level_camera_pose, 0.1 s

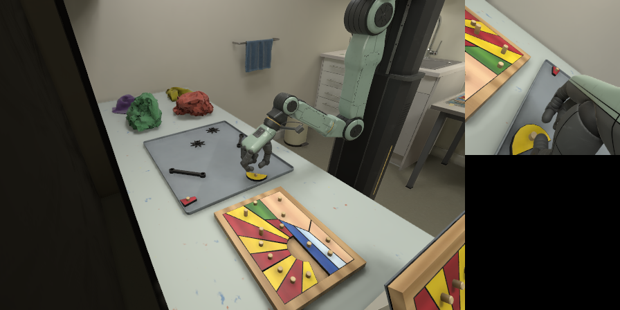R 77 523 739, -4 100 -3, -88 -4 -48, 10, tips 22 36 129, 24 77 131, 8 52 89, -13 49 80. Base. Camera 566, -1 53 85, 100 2 0
R519631435496600497412496452010t500500500i500500500m500500500r500500500 B500500500

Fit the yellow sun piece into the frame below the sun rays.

R519632435496600498412496452010
